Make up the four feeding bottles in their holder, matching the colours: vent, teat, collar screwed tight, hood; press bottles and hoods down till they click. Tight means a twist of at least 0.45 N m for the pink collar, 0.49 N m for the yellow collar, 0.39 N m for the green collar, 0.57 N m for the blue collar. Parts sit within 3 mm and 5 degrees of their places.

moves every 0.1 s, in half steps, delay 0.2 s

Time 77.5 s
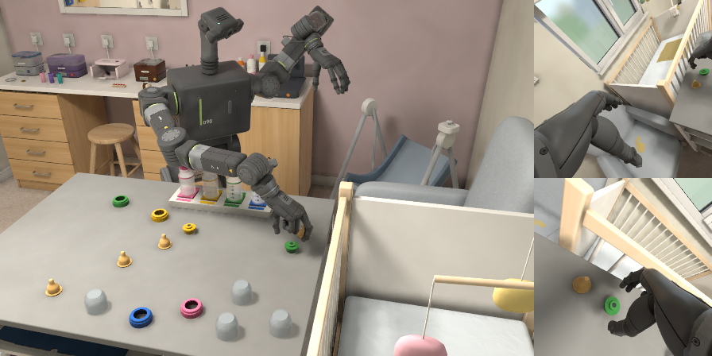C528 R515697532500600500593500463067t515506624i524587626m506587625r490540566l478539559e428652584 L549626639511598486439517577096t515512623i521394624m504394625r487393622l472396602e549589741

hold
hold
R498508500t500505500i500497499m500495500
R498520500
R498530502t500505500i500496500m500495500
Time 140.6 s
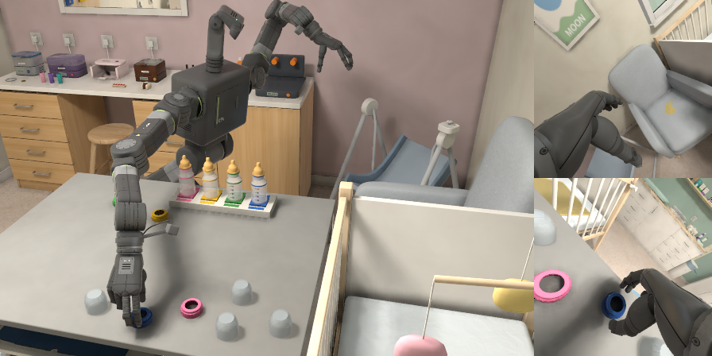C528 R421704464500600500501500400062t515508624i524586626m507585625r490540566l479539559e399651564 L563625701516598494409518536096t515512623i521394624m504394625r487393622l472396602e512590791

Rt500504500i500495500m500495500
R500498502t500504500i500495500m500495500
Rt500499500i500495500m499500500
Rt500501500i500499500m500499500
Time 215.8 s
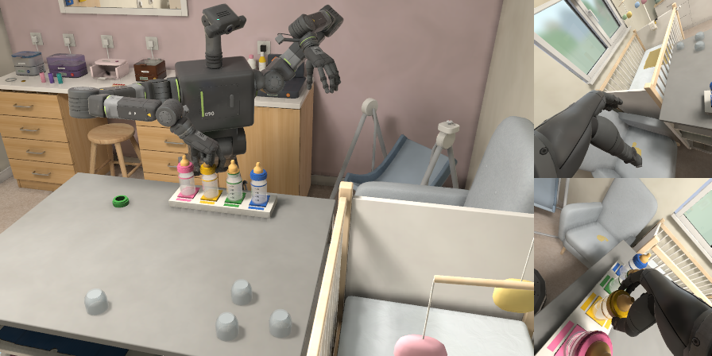C528 R450678600500600499598500483046t512515624i524575625m506575624r490542557l479541552e351627620 L543625642509598485453518586096t515512623i521394624m504394625r487393622l472396602e560589742

R494528502504588502500e535476485
R494528502504594502500e551478476
R494526502504600502500e575474469
R496526502502610502500e600474462
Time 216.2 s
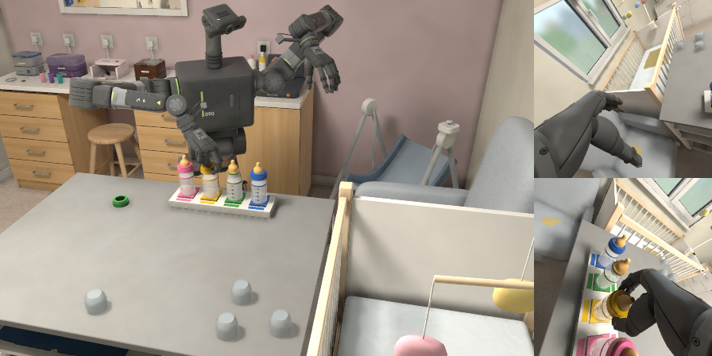C528 R450678600500600499572499431046t512515624i524575625m506575624r490543556l478542551e354619620 L543625642509598485453518586096t515512623i521394624m504394625r487393622l472396602e560589742

R496526502502614502500e616474465
R496526502504614502500e617486469
R496524500504616502500e617496475
R498524500504616502500e613488487
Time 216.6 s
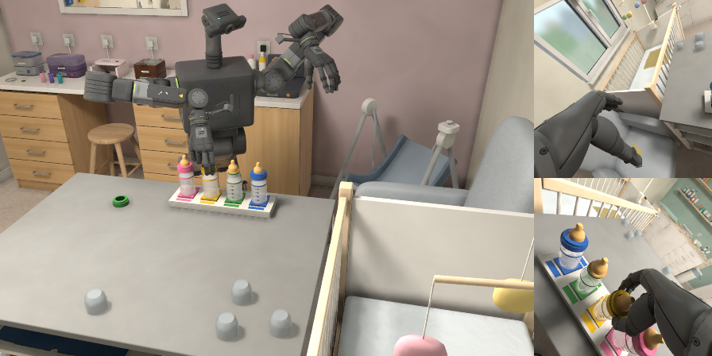C528 R450678600501600499508499400046t512515624i524575625m506575624r490543556l478542551e371613615 L543625642509598485453518586096t515512623i521394624m504394625r487393622l472396602e560589742

R498524502504614502500e608468504
R496524502504614502500e603452520
R496522500504616502500e585474515
R498522498502612500500e564508501
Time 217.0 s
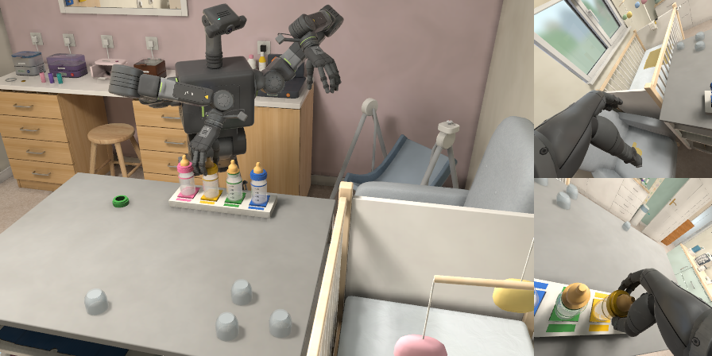C528 R450679600501600500435501424046t512515624i524575625m506575624r490543556l478542551e392607613 L543625642509598485453518586096t515512623i521394624m504394625r487393622l472396602e560589742

R498524500504594500500e550500506
R498522500504568500500e557464530
R500520500502538500500e547464530
R500520500500516500500e525488513
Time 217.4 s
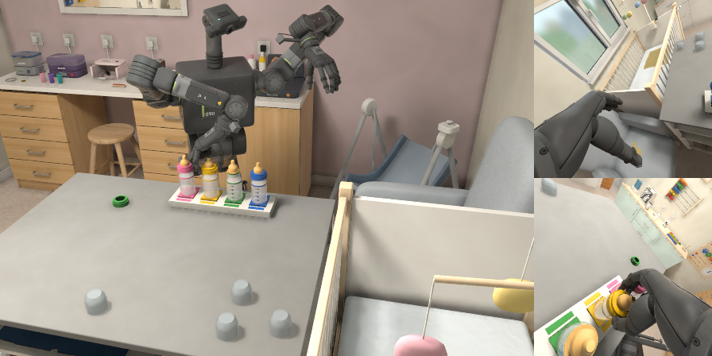C528 R450679600501600500401501488046t513515624i524576625m506576624r490543556l478542551e405603616 L543625642509598485453518586096t515512623i521394624m504394625r487393622l472396602e560589742

hold
hold
hold
R498516498t502518498i499491499m500492499
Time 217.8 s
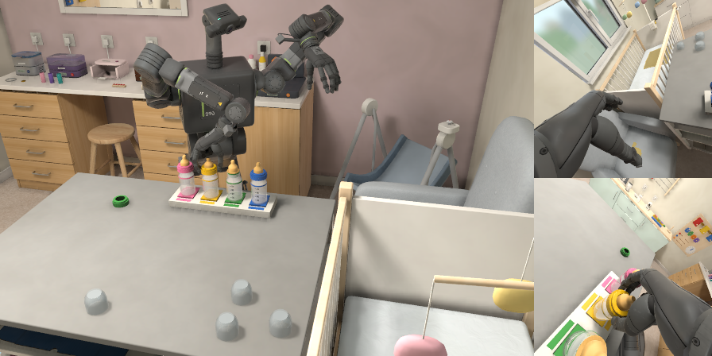C528 R450679600500600499400501505046t513515624i524576625m506576624r490543556l478542551e410597621 L543626642509598485453518586096t515512623i521394624m504394625r487393622l472396602e560589742

R498510498502496500500t501500500i500499500m500499500
R500508498502478500500t500499500i500501500m500501500
R500508498500454500500t500499500i500502500m500502500
R500502500500424500500t500499500i500502500m500502500
R498496502500402500500t500498500i500502500m500502500e452494496
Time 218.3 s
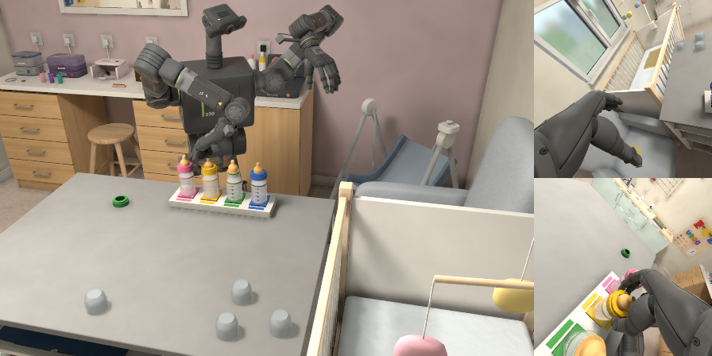C528 R450679600500600500400500500049t514513624i524577625m506577624r490543556l478542551e410597621 L543626641509598485453518586096t515512623i521394624m504394625r487393622l472396602e560589742

R498492502500390498500t500495500i500506500m500506500r500500503l500499503
R498494500500388498500t501496500i500505500r500499504
R498494500500388500500t501498500r500498507l501498506e420488507
R498494502500388500500t501501501m500501501
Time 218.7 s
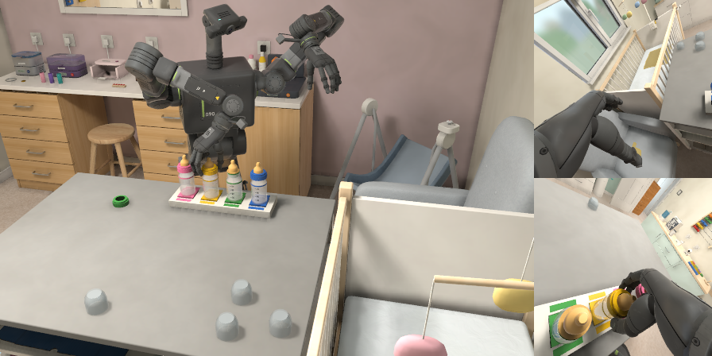C528 R450679600500600501419501441055t513510624i524581625m506580624r490543557l478541551e401595620 L543625641509598485453517586096t515512623i521394624m504394625r487393622l472396602e560589742

R498494502500386500500r500501503l500500503e394510508
R498494500500386498500r500500502l500500502
R496494500500390498500r500500502l500500502e383536511
R496494500500392498500
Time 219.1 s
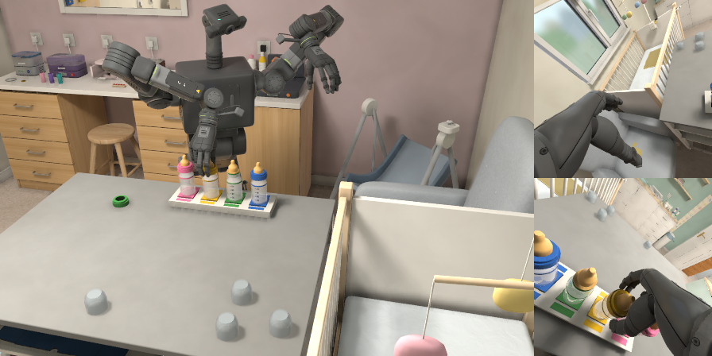C528 R451678600500600501486501401060t514509624i524584625m506584625r490541563l479540557e383595621 L543626641509598485453517586096t515512623i521394624m504394625r487393622l472396602e560589742

R498496500498400500500r500499501e411540514
R498498498498410500500r500499501
R498496498500418500500
R498496498500422498500e456552498
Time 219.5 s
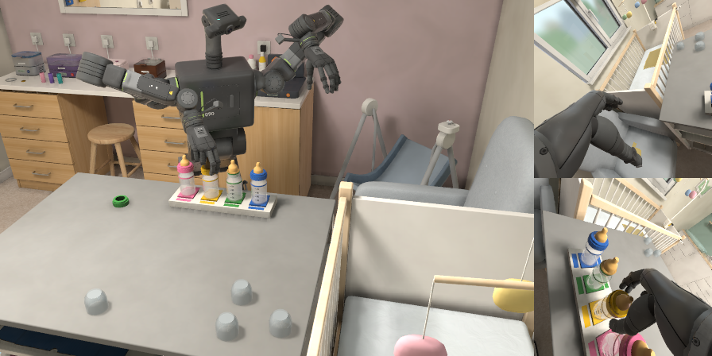C528 R450677600499600501558501418059t515510625i524584625m506584625r490541565l478539559e361603624 L543625641509598485453518586096t515512623i521394624m504394625r487393622l472396602e560589742

R500498498500424498500e465574485
R500500498500422500500e477594473
R498502500500418500500e495602468 Le500500500
R498502500500412500500e513598465
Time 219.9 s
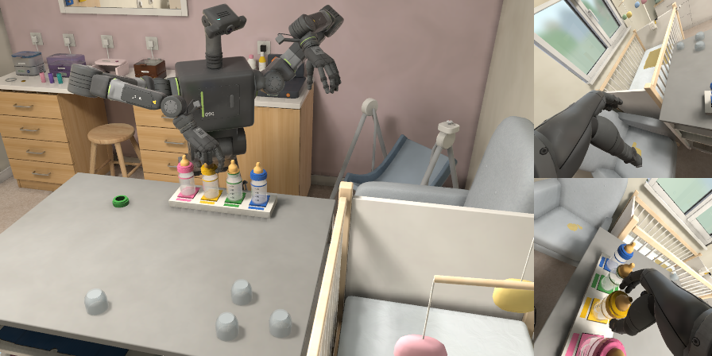C528 R451677600500600500592500461059t515510625i524584625m506584625r490540566l478539559e353613623 L543625641509598485453518586096t515512623i521394624m504394625r487393622l472396602e560589742

R498500500500402500500
R498498500500392500500
R500498502500386500500
R502498502500388500500e586516461
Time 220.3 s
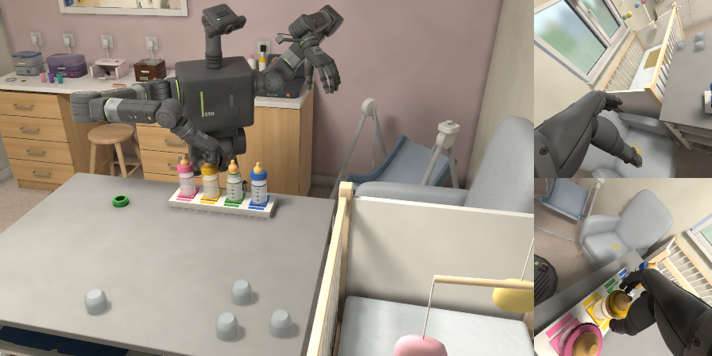C528 R450677600499600500598501520059t515510625i524584625m506584625r490540566l478539559e355631617 L543625641509598485453518586096t515512623i521394624m504394625r487393622l472396602e560589742

R502500502500402500500
R502498502498424500500
R500498502498454500500e543496488
R498498502498480500500
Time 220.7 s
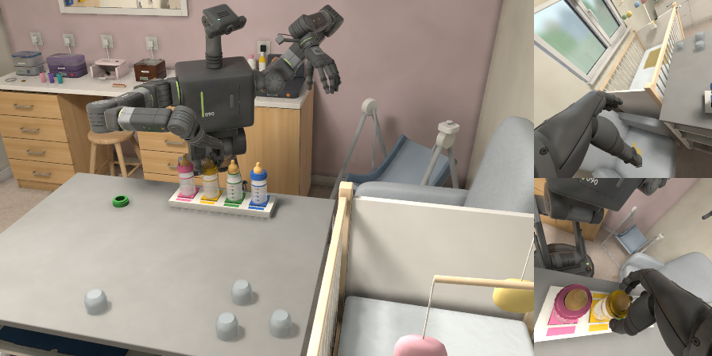C528 R450677600500600500557500582059t515510625i524584625m506584625r490540566l478539559e370636609 L543626641509598485453517586096t515512623i521394624m504394625r487393622l472396602e560589742

hold
hold
hold
R498500502502500500500t500503500i500495501m500496500
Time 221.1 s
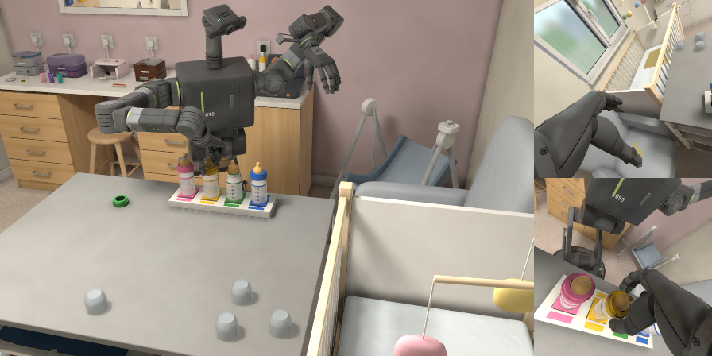C528 R450677600500600499539501592059t515510625i524584625m506584625r490540566l478539559e376635608 L543626641509598485453518586096t515512623i521394624m504394625r487393622l472396602e560589742

R498502502t500504500i500494501m500495500
Ri500495500m500495500
R498502502t500504500i500494500m500495500
R498502502t500504500i500498500m500495500
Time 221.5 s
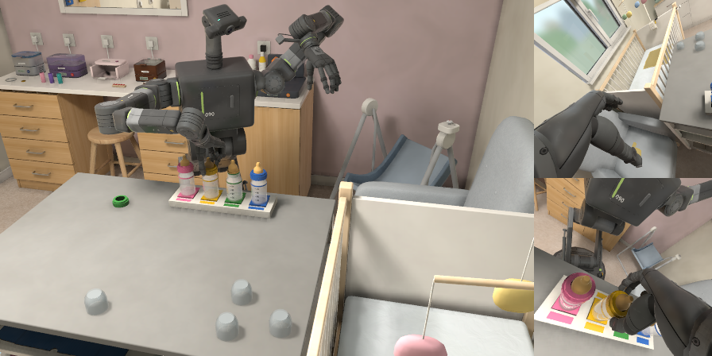C528 R450677600500600500539500592052t515512625i524579626m506580625r490540566l478539559e376636607 L543626641509598485453517586096t515512623i521394624m504394625r487393622l472396602e560589742

R498504502t500501500m500499500
R498506500t501513498i499494499m500495498r500500499l501500499
R498508500t502526495i498487498m500488497r500500497l501500497
R498508500t503535491i498483496m499484495
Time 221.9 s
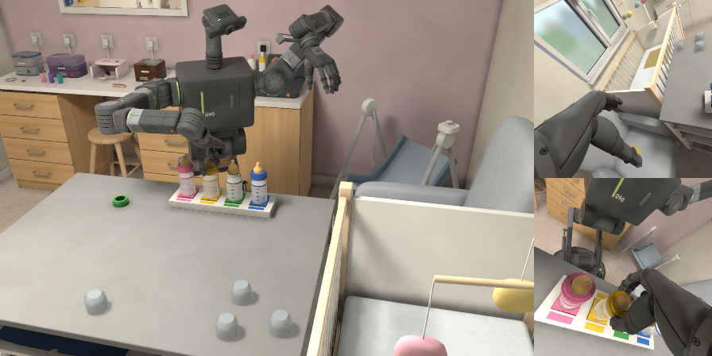C528 R450678600500600500539500592050t515513625i524578626m506578626r490540566l478539559e376636607 L543626641509598485453517586096t515512623i521394624m504394625r487393622l472396602e560589742

R498510500500504500500t503533491i498483496r500500497
R496520500500524500500t504535490i498481496m500482495r500500497l500500498
R494526498500548502500l501500498
R494528498500580502500r500500497l501501498e429504523
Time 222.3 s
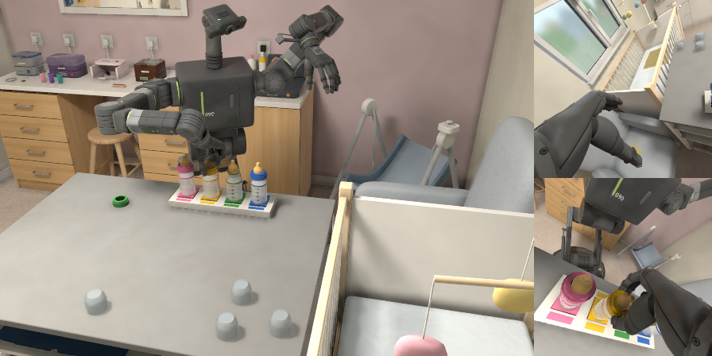C528 R450678600500600500541500591046t514516624i524577625m506577624r490540562l479540556e375636607 L543626641509598485453517586096t515512623i521394624m504394625r487393622l472396602e560589742

R492528498500602502500r500500497l500501498e413494535
R492528498502614500500e408490542
R492528500502612500500m499483496r500501498l500500498e420484543
R492528500502602500500e440474538
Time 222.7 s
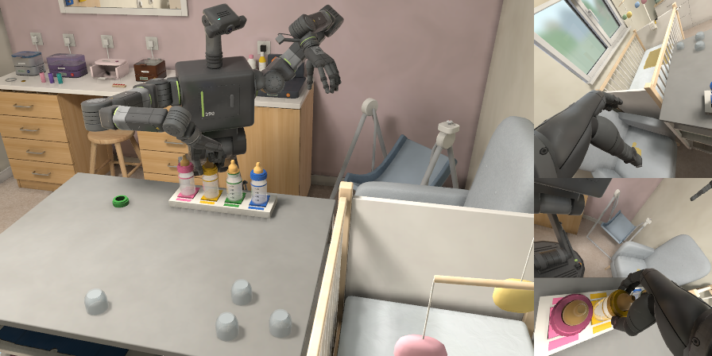C528 R451679600500600499584500554046t513516624i524576625m507577624r490540559l479541553e363635612 L543625642509598485453518586096t515512623i521394624m504394625r487393622l472396602e560589742

R492528500502592502500e459466530
R492528500502586502500r499501499l500501499
R492528502504584502500
R492528502504582502500e508470504
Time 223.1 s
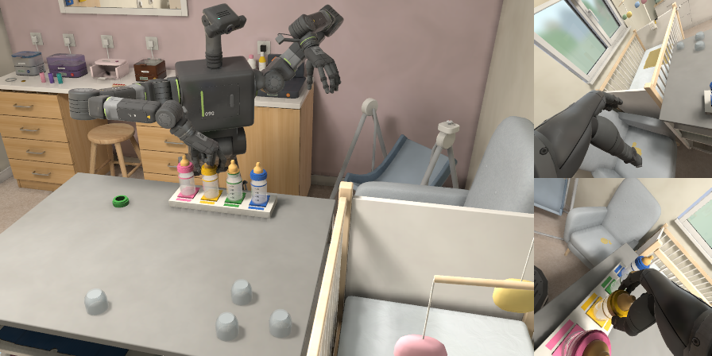C528 R451679600501600499599499489046t513516624i524576625m506577624r490541558l479540552e351629619 L543626642509598485453518586096t515512623i521394624m504394625r487393622l472396602e560589742

R492528502504582502500r500501499e522470495
R492528504502588502500e537472485
R492528504502594502500
R494526502504600502500
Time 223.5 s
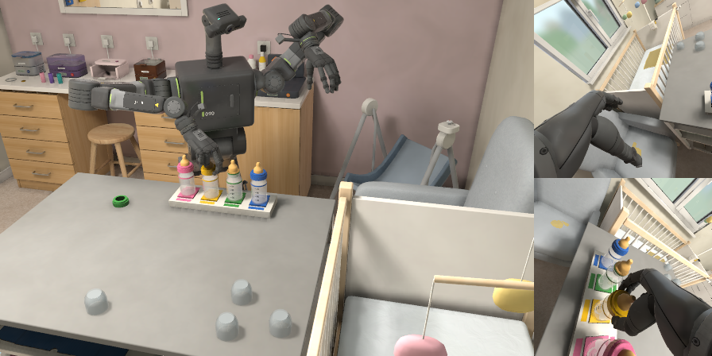C528 R451679600501600499577499436046t513516624i524577625m506577625r490542556l478541551e352621621 L543625642509598485453518586096t515512623i521394624m504394625r487393622l472396602e560589742

R494524502504610502500e600472462
R496520502504616502500e620470465
R496516502504620502500e625476471
R498514502504614502500e613492477
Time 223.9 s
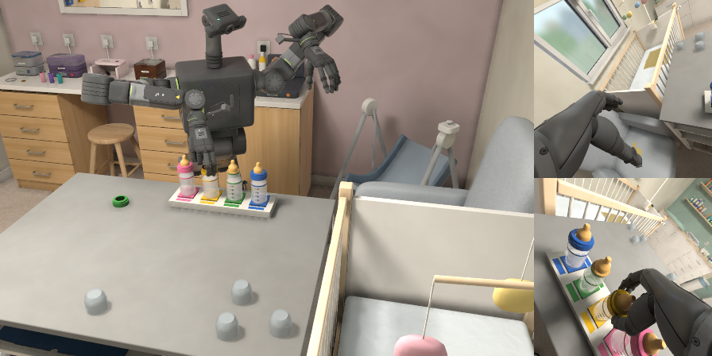C528 R450679600502600499517499401046t514516624i524577625m506577625r490542556l478541551e365615616 L543625642509598485453518586096t515512623i521394624m504394625r487393622l472396602e560589742

R498512502502606502500e604486490
R498510502502586502500e584464507
R496510502502564502500e563462515
R496510502502548502500e544482508
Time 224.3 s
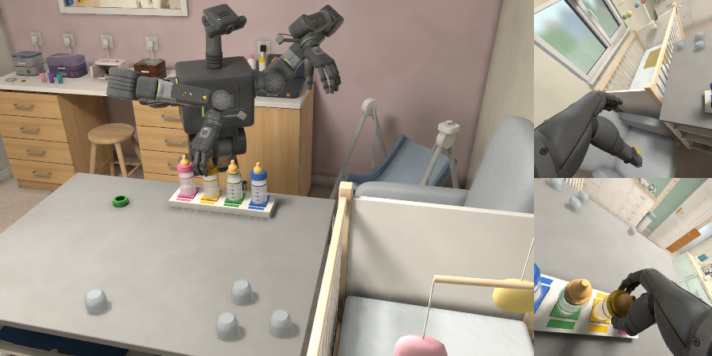C528 R451679600501600499444500417046t514516624i524577625m506577625r490542556l478541551e387610612 L543626641509598485453517586096t515512623i521394624m504394625r487393622l472396602e560589742

R496510502502540500500e532490505
R496510500502532500500e528488507
R498510500502524500500e524488507
R498510502502516500500e516496503
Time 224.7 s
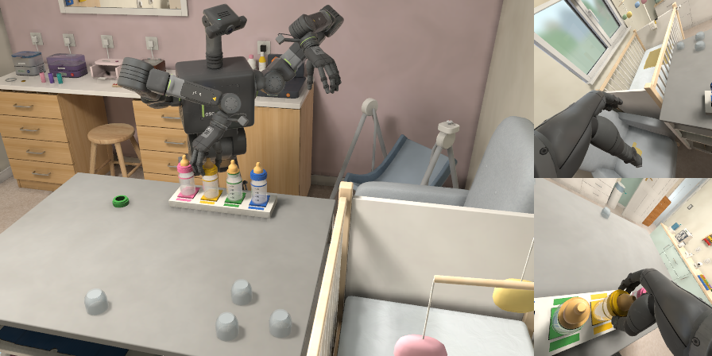C528 R451679600500600499420500440046t512516624i524576625m507577625r490542556l478541551e397605614 L543625641509598485453518586096t515512623i521394624m504394625r487393622l472396602e560589742

hold
R496510502t509534491m499481495r500501499
hold
hold
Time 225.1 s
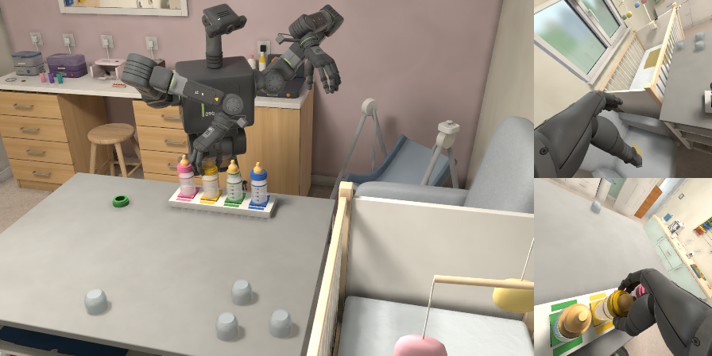C528 R451679600500600499416500446046t511516624i525576625m507577625r490542556l478541551e400602616 L543626641509598485453517586096t515512623i521394624m504394625r487393622l472396602e560589742

R496510502500508500500t510535491
R496510502500516500500
R498510502502526500500
R498510502502530500500
R496510502502528500500
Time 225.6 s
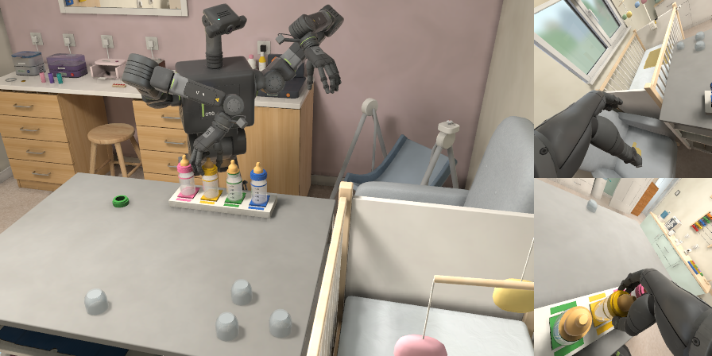C528 R451679600500600499413499452046t512516624i525576625m507577625r490543556l478541551e400602616 L543626641509598485453518586096t515512623i521394624m504394625r487393622l472396602e560589742

R496510502502522500500t512535490
R496510504502514498500
Rt515536490
hold
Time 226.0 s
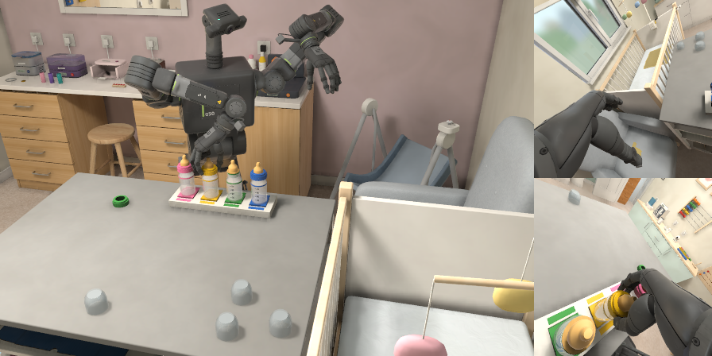C528 R451679599499600499406499465045t509516624i525575625m507577625r490543556l478541551e403604615 L543626641509598485453517586096t515512623i521394624m504394625r487393622l472396602e560589742

hold
R498510504502508500500t516536490
R498510502502510500500
R498510502500512500500
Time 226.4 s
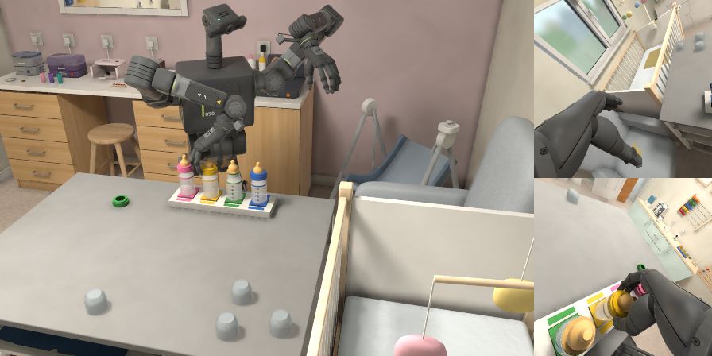C528 R450679599500600499406500466045t510516624i525575625m507577625r490543556l478541551e402604615 L543626641509598485453517586096t515512623i521394624m504394625r487393622l472396602e560589742

R498510502500512500500
Rt517536489
hold
R498510502502506498500
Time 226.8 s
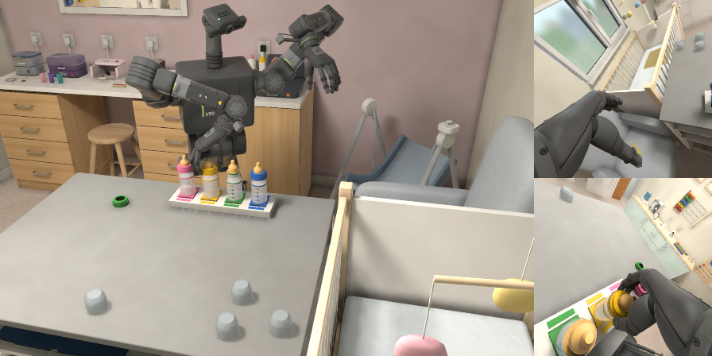C528 R450679599499600499404499471045t510516624i525575625m507577625r490543556l478541551e403604615 L543626641509598485453518586096t515512623i521394624m504394625r487393622l472396602e560589742

Rt518536489i496483496m498481494
hold
R498508502500496500500t510519497i498491499m498490498
R498508500500480500500t499500500i501500500m500500501
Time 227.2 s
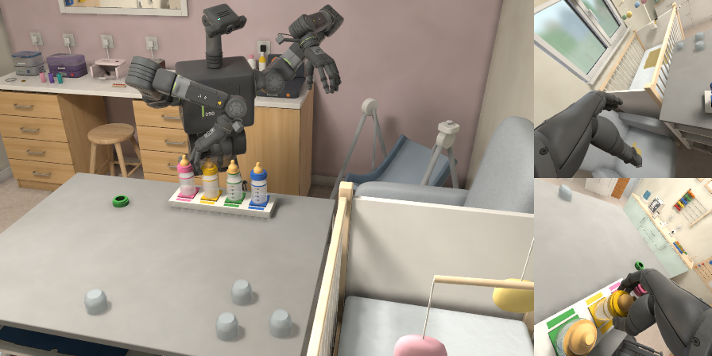C528 R450679599500600499404500471045t511516624i525575625m507577625r490543556l478541551e403604615 L543625641509598485453518586096t515512623i521394624m504394625r487393622l472396602e560589742

R500506500502478500500t499499500i501501500m501501500
R500504500502488498500t499499500i500501500m501502500
Rt499499500i500501500m501502500
Rt499499500i500502500m500503500
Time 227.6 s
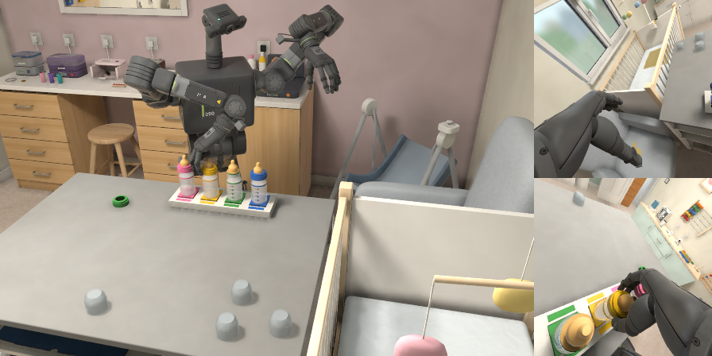C528 R451679599499600500408499460050t512513624i526577625m507579625r490543556l478541551e402604615 L543626641509598485453517586096t515512623i521394624m504394625r487393622l472396602e560589742

R498500502500500500500t501493500i499508500m500508500r500499504l500500502
R498502502t503492500i499511500m499510500l500499503
R496506502500498500500t503494500i499508500m499506500r500498507l501498506
R498512502500496500500t502498500i499503500m499501500
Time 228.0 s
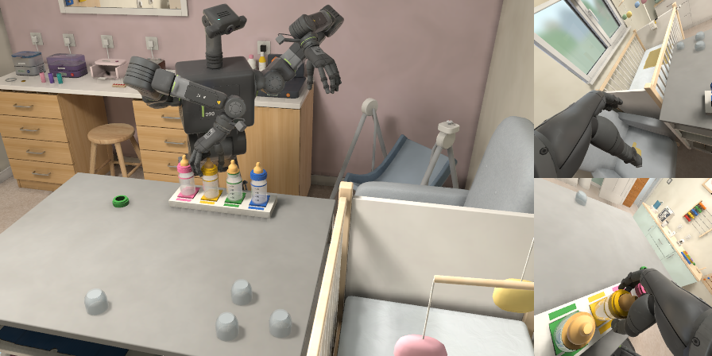C528 R451680599500600500409500460060t511509624i525583625m508585625r490542558l478541552e402604615 L543626641509598485453517586096t515512623i521394624m504394625r487393622l472396602e560589742

R498514502500494500500t501500500r500500504l500500503
R498516504r500500502l500500502
R498514504500496500500t501501500r500500502l500500502e504500500
R498512504500496500500
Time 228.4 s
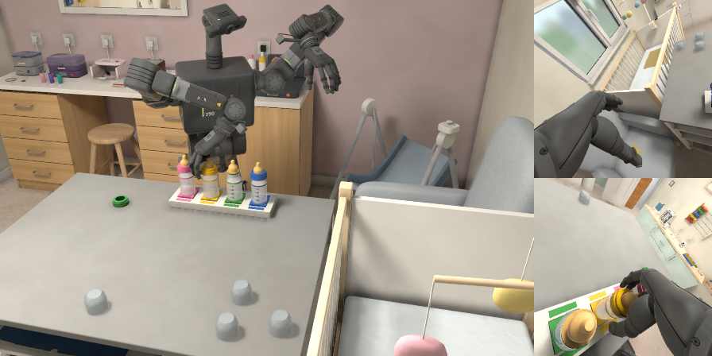C528 R451682600500600500410500457068t514505624i524588625m507588625r490541564l478540558e402605614 L543626641509598485453517586096t515512623i521394624m504394625r487393622l472396602e560589742

R500506502r500500501
hold
hold
Rr500499501
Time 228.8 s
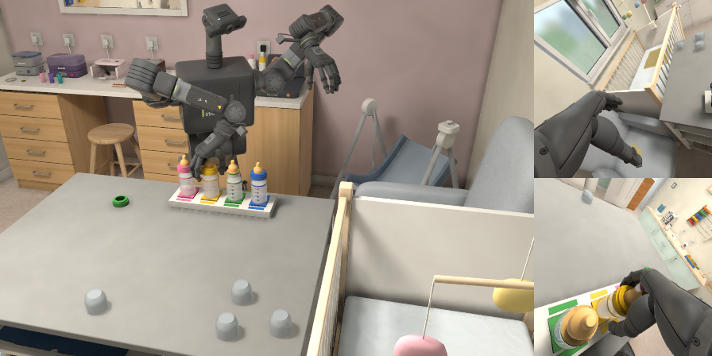C528 R451684600500600500411500455067t515506624i524588625m507588625r490541565l478540559e403605614 L543626641509598485453517586096t515512623i521394624m504394625r487393622l472396602e560589742

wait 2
R498502500t500506500i500495500m500495500
R498504502
Rt500506500i500495500m500495500
R498506500t500505500i500495500m500495500r500500501
Rt500505500i500495500m500495500
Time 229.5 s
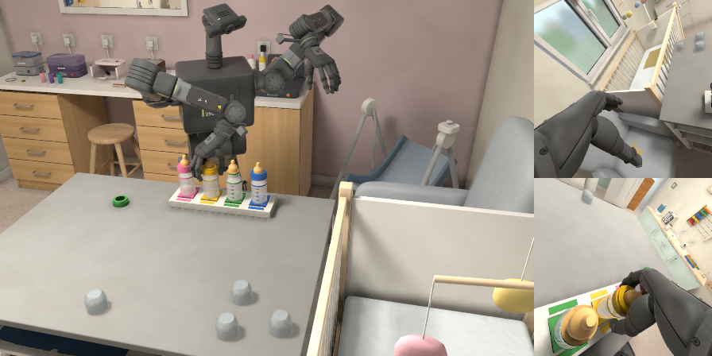C528 R451684600500600500411500455058t515511624i524584625m507584625r490540565l478540559e403605614 L543626641509598485453517586096t515512623i521394624m504394625r487393622l472396602e560589742

R498506500i500495500m500495500
Rt500504500i500495500m500495500r500500501
R500508500t500503500i500499500m500495500
R500510500t500504500m500501500
R500510502t501505499i500496499m500497499
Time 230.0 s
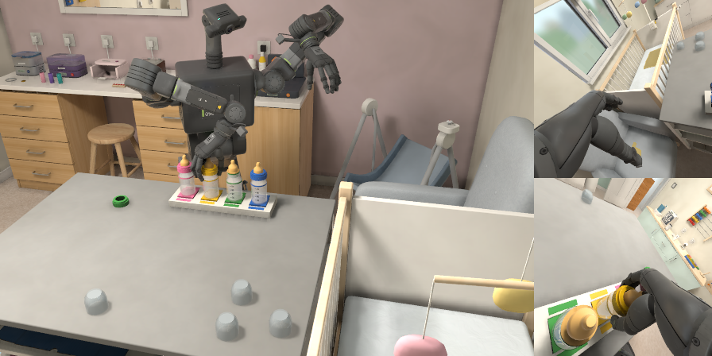C528 R451685600499600500411500455046t515517624i524578626m506577625r490540565l478540559e403606614 L543626641509598485453517586096t515512623i521394624m504394625r487393622l472396602e560589742

R500514502t501506499r500501500l501500499
R498516500i499495499m500495499r500500499l501500498
R498518500t500506500i499494500r500500499
R498522500t499508500r500500499l500500498
R500524500t500510499m500495499
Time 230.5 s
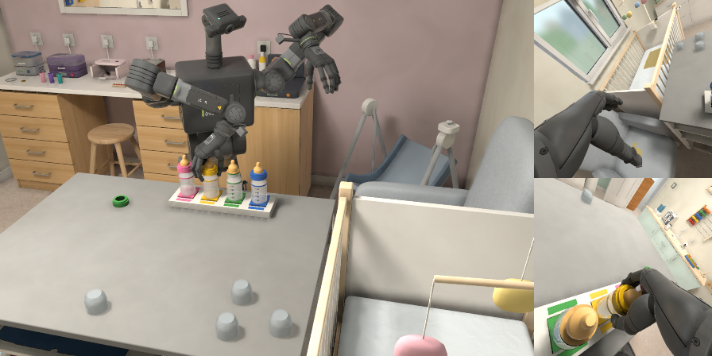C528 R451685600499600500411499455045t516518624i524578625m507577625r490541563l479540558e403606614 L543625641509598485453518586096t515512623i521394624m504394625r487393622l472396602e560589742

R500524498t500511498i499493499l500500498
R500518498t501512498m500495499r500500499
R500520498t501514498i499492499m500494499
hold
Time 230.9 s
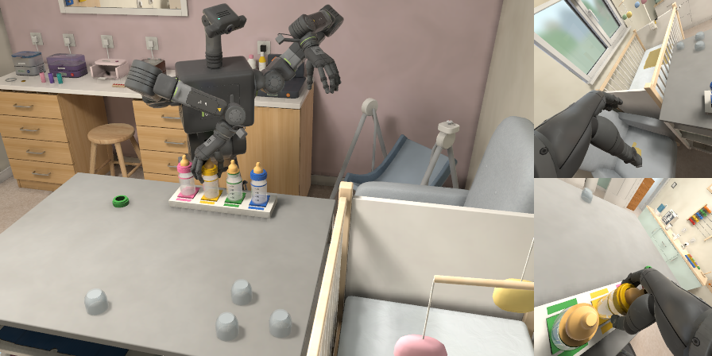C528 R450687601500600500411499455044t515517624i524577625m507576624r490541561l479540556e403607614 L543625642509598485453518586096t515512623i521394624m504394625r487393622l472396602e560589742

Rt501516498i499491499m500494499l500501499
Rt501517497m500493499
Rt501519497i499490499r500500499
hold
R500520498t501521496i499489498m499492498l500500499
R498524500
R498526500t502523495i499488498m500491498r500500499
R498528500502500500500
R496528500t502525494i498487498m500490498r500500499l501500499
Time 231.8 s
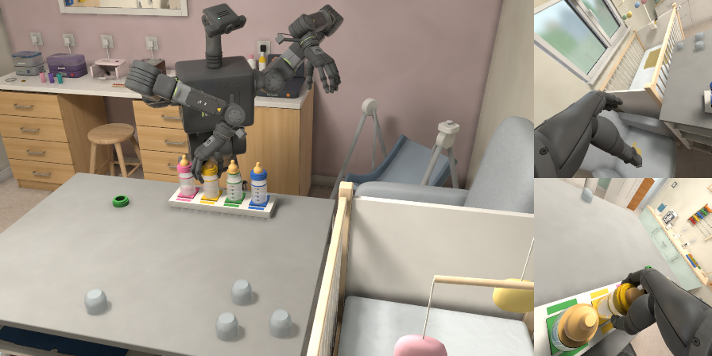C528 R450687601500600499411500455043t515517624i524576625m506574624r490543559l478541554e403607613 L543625642509598485453518586096t515512623i521394624m504394625r487393622l472396602e560589742

hold
Rt502527494i498486498m500489498l500501499
Rt502528494r500500499l500501499
Rt502530493i498485498m500488498
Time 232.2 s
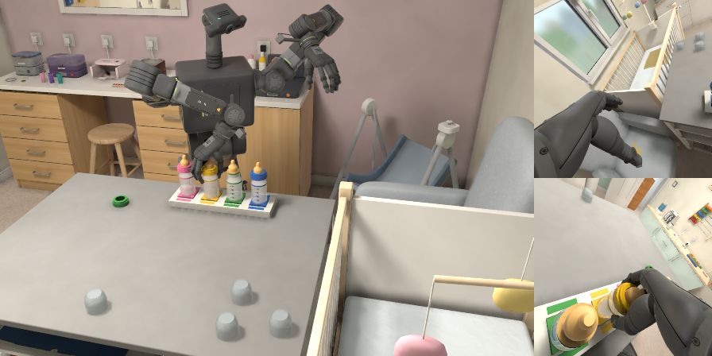C528 R450687601501600499411500455043t516517624i524576625m506574624r490543557l478541552e402607613 L543625642509598485453518586096t515512623i521394624m504394625r487393622l472396602e560589742

hold
R498528500t502531492i498484497m499488497l500500499
R498530500
hold
R498532500
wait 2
R498516500t501516497i499492499m500494499
R498504500t500499500i500499500m500499500
R498502500i500501500m500501500
R500502500t500499500i500501500m500501500
